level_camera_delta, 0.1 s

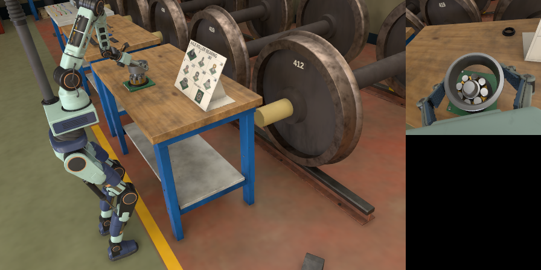R -477 756 2009, 46 64 61, 80 -1 -59, 127. Base. Camera 1730, -5 55 84, 100 9 0

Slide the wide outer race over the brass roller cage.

R482511507500498501490 B500500500
